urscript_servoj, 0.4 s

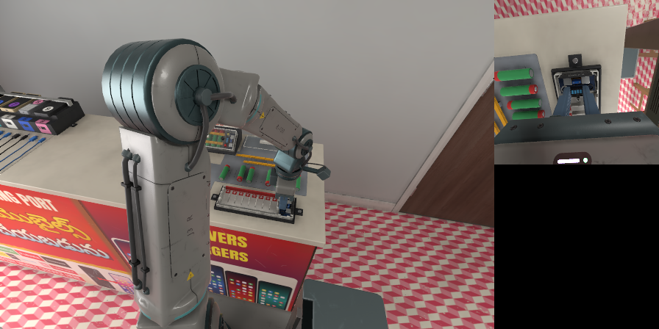R joints 75 18 -39 121 15 46 58, -65 -386 33, 0 0 -100, 0 100 0, 21. Torso joints 564. Base. Head -77 42. Camera -58 68 585, 16 -72 -68, -98 -22 0
servoj([1.3009, 0.3079, -0.6739, 2.1050, 0.2671, 0.8088, 1.0076])
rq_move(207)
set_torso([0.564])
set_base([0.000, 0.000, 0.0000])
set_head([-1.3508, 0.7416])

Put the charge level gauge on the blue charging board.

servoj([1.3046, 0.3133, -0.6712, 2.1106, 0.2736, 0.7990, 1.0005])
rq_move(237)
set_base([0.000, 0.000, -0.0002])
